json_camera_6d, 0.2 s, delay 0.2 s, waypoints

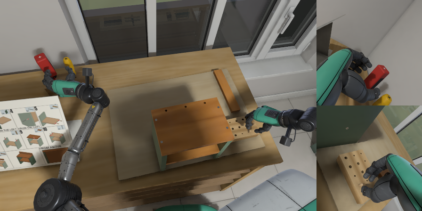R 379 89 862, -1 51 86, -74 -58 33, 16, tips 15 31 124, 23 62 126, 6 63 125, -10 41 66, -22 39 59. L -381 -131 826, -45 -65 61, 89 -30 34, 52, tips 15 -13 124, 21 -80 125, 4 -81 125, -13 -81 121, -27 -82 109. Base. Camera 880, 1 -50 -87
{"right": {"position": [0.379, 0.089, 0.862], "rotation": [-0.672, 0.637, -0.379, -0.741, -0.583, 0.334], "gripper": 0.016, "thumb": [0.015, 0.031, 0.124], "index": [0.023, 0.062, 0.126], "middle": [0.006, 0.063, 0.125], "ring": [-0.010, 0.041, 0.066], "little": [-0.022, 0.039, 0.059]}, "left": {"position": [-0.381, -0.131, 0.826], "rotation": [0.034, -0.700, -0.713, 0.893, -0.300, 0.336], "gripper": 0.052, "thumb": [0.015, -0.013, 0.124], "index": [0.021, -0.080, 0.125], "middle": [0.004, -0.081, 0.125], "ring": [-0.013, -0.081, 0.121], "little": [-0.027, -0.082, 0.109]}, "base": [0.000, 0.000, 0.000]}

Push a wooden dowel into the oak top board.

{"right": {"position": [0.379, 0.104, 0.888], "rotation": [-0.671, 0.636, -0.380, -0.741, -0.582, 0.335], "gripper": 0.017, "thumb": [0.015, 0.031, 0.124], "index": [0.023, 0.061, 0.126], "middle": [0.006, 0.063, 0.125], "ring": [-0.010, 0.040, 0.065], "little": [-0.021, 0.039, 0.058]}, "left": {"position": [-0.381, -0.131, 0.826], "rotation": [0.027, -0.696, -0.717, 0.897, -0.299, 0.325], "gripper": 0.053, "thumb": [0.015, -0.013, 0.124], "index": [0.021, -0.080, 0.125], "middle": [0.004, -0.080, 0.125], "ring": [-0.013, -0.081, 0.121], "little": [-0.027, -0.082, 0.109]}, "base": [0.000, 0.000, 0.000]}
